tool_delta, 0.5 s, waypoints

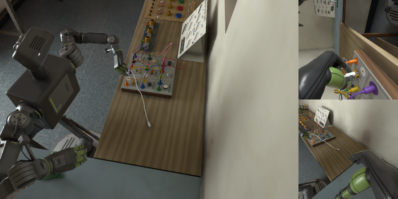R -293 868 368, -16 87 47, 94 -1 34, 96, tips 15 -12 123, 21 106 124, 4 106 125, -13 107 122, -28 104 102. L -117 1156 1046, 67 70 -24, 34 -1 94, 1, tips 16 -36 124, 16 -59 126, 7 -45 63, -10 -43 56, -22 -42 51. Base. Camera 1247, 2 81 59, 100 -2 0

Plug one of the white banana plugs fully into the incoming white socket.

R500500500500500500500t500500500i500500500 L498499501500500500499t501492498i501509497m500500500r500500500l500500500 B500500500
